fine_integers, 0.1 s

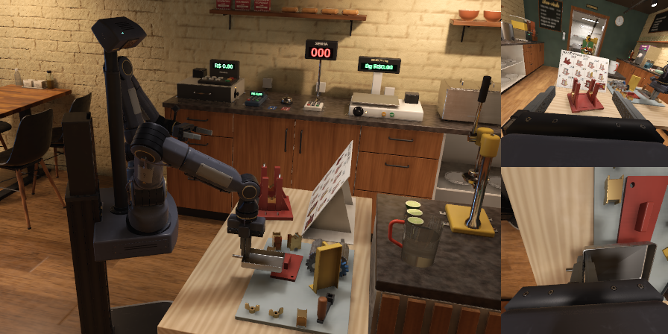R 335 -474 88, -1 0 -100, 90 -44 -1, 3. L 326 202 266, 82 -57 -7, -56 -82 11, 110. Base. Camera -22 -1740 886, 26 90 -36, 96 -27 3
33494,-47421,8836,-26661,-16566,89,256,32620,20237,26624,19386,-4937,17428,11000,0,0,0

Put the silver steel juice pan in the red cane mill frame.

32297,-42229,9833,-26514,-16844,69,0,32609,20258,26619,19376,-4932,17431,11000,9,-3,5
